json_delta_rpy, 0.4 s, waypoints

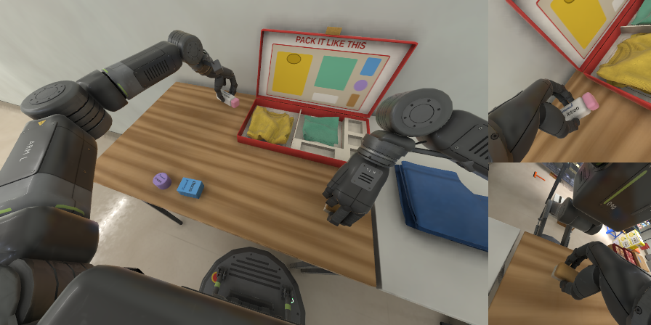R 312 -153 77, 0 0 -100, -92 39 0, 25, tips 15 27 124, 24 67 125, 7 68 125, -10 43 56, -22 42 51. L 680 235 74, 1 0 -100, -87 49 0, 30, tips 16 -26 124, 23 -71 125, 6 -71 125, -10 -42 56, -22 -42 51. Base. Camera 148 19 455, 53 16 -83, 24 -97 -4

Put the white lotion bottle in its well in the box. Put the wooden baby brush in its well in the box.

{"right": {"position": {"x": 75.1, "y": -30.1, "z": 20.3}, "rotation": {"roll": 0.2, "pitch": -0.1, "yaw": -27.1}, "grip": 0.11, "thumb": {"thumb_x": 1.1, "thumb_y": 11.8, "thumb_z": -2.9}, "index": {"index_x": -1.0, "index_y": -7.7, "index_z": -1.8}, "middle": {"middle_x": -0.3, "middle_y": -5.6, "middle_z": -1.9}, "ring": {"ring_x": -0.1, "ring_y": 0.3, "ring_z": -0.1}, "little": {"little_x": 0.6, "little_y": 0.1, "little_z": 0.6}}, "left": {"position": {"x": -39.4, "y": -15.6, "z": 29.3}, "rotation": {"roll": -0.1, "pitch": 0.4, "yaw": 5.0}, "grip": 0.16, "thumb": {"thumb_x": 0.8, "thumb_y": -9.2, "thumb_z": -1.9}, "index": {"index_x": -0.5, "index_y": 4.8, "index_z": -0.9}, "middle": {"middle_x": -0.2, "middle_y": 4.4, "middle_z": -1.1}, "ring": {"ring_x": -0.2, "ring_y": -0.2, "ring_z": -0.3}, "little": {"little_x": 0.4, "little_y": 0.0, "little_z": 0.0}}}
